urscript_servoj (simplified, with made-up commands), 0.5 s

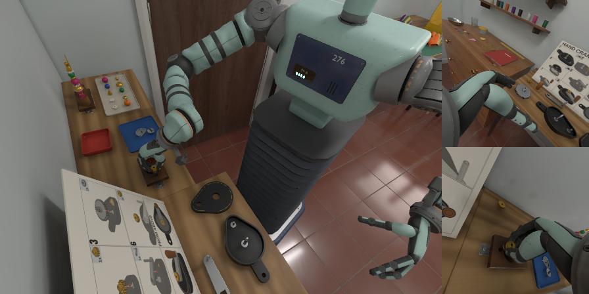R joints 54 38 -50 99 74 -134 147, 530 -193 60, 0 0 -100, 71 -71 0, 9, tips 12 28 104, 21 51 106, 5 49 104. L joints -51 83 20 144 2 -31 172, 340 323 153, 54 -71 -45, -72 -67 19, 81, tips 13 10 103, 18 -89 104, 3 -89 105. Torso joints 273. Base. Camera 682 184 601, -50 -42 -76, -71 70 8
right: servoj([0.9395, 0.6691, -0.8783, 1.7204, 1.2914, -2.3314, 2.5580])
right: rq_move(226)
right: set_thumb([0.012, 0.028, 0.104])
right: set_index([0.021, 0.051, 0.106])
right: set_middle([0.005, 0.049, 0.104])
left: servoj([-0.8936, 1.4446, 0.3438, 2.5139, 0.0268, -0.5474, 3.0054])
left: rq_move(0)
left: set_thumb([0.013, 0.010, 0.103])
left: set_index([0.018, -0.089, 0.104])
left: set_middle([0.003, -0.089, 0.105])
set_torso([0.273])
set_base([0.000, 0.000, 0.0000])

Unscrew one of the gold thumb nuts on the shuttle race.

right: servoj([0.8855, 0.8399, -0.8857, 1.8477, 1.0691, -1.7704, 1.8411])
right: rq_move(255)
right: set_thumb([0.015, 0.045, 0.098])
right: set_index([0.018, 0.039, 0.102])
right: set_middle([0.005, 0.044, 0.102])
set_base([0.000, 0.000, 0.0002])
